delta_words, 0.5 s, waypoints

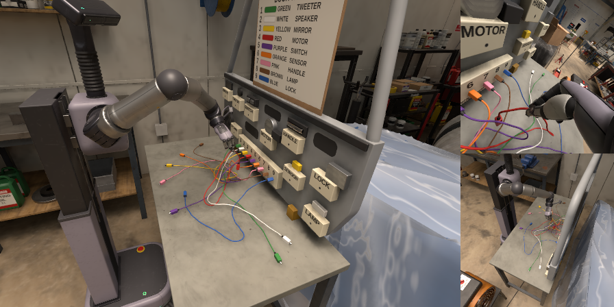R 20 463 891, 28 95 11, 37 0 -93, 0, tips 13 34 106, 14 45 106, 5 38 53, -9 36 47. Base. Camera 673, 1 48 88, 100 -3 0

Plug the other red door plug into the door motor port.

R right 8 near 20 tipaway 0t501517494i503483493m500500500r500499501 B500500500
